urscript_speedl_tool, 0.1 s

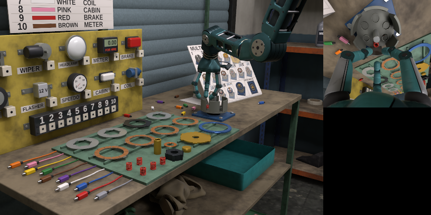R 182 322 1391, -7 99 -10, -12 -10 -99, 33, tips 0 -22 152, 19 11 153, -27 16 153. Base. Camera 414, 0 26 97, 100 -1 0

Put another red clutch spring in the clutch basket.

speedl(in_tool([-0.023, 0.092, -0.047, -0.08, 0.01, -0.17]), a=5)
rq_move(198)
set_thumb([0.000, 0.000, 0.000])
set_index([0.000, 0.000, 0.000])
set_middle([0.000, 0.000, 0.000])
set_base([0.000, 0.000, 0.00])
